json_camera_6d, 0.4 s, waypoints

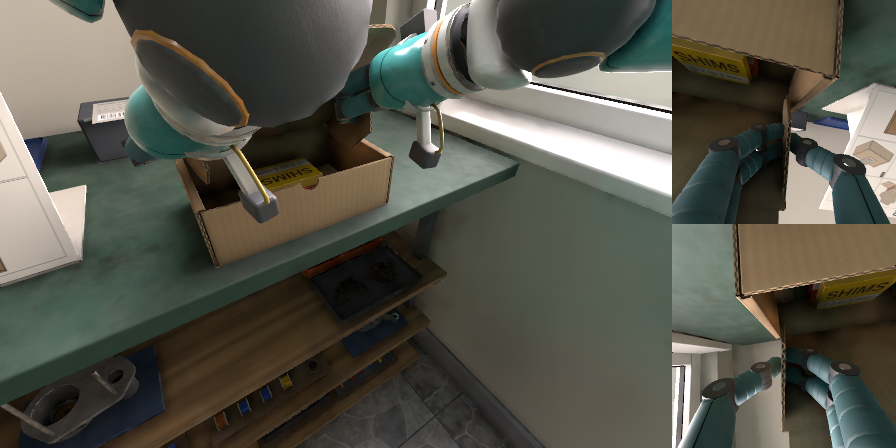R 26 -148 372, -44 -11 89, -89 21 -41, 0, tips 0 -9 142, 12 7 143, -12 5 143. L -144 -82 291, -51 -6 86, -77 48 -42, 0, tips 0 9 142, 12 -6 143, -12 -6 144. Base. Head -27 38. Camera 1033, 0 -79 -62
{"right": {"position": [0.026, -0.148, 0.372], "rotation": [0.143, 0.971, 0.189, -0.888, 0.211, -0.410], "gripper": 0.000, "thumb": [0.000, -0.009, 0.142], "index": [0.012, 0.007, 0.143], "middle": [-0.012, 0.005, 0.143]}, "left": {"position": [-0.144, -0.082, 0.291], "rotation": [0.387, 0.874, 0.295, -0.770, 0.482, -0.418], "gripper": 0.000, "thumb": [0.000, 0.009, 0.142], "index": [0.012, -0.006, 0.143], "middle": [-0.012, -0.006, 0.144]}, "base": [0.000, 0.000, 0.000], "head": [-0.471, 0.664]}

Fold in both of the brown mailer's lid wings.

{"right": {"position": [0.028, -0.125, 0.377], "rotation": [0.136, 0.968, 0.209, -0.884, 0.214, -0.416], "gripper": 0.000, "thumb": [0.000, 0.009, 0.133], "index": [0.012, -0.003, 0.139], "middle": [-0.012, -0.003, 0.139]}, "left": {"position": [-0.138, -0.063, 0.300], "rotation": [0.380, 0.872, 0.309, -0.772, 0.483, -0.413], "gripper": 0.000, "thumb": [0.000, -0.008, 0.133], "index": [0.012, 0.004, 0.138], "middle": [-0.012, 0.003, 0.140]}, "base": [0.000, 0.000, 0.000], "head": [-0.471, 0.663]}
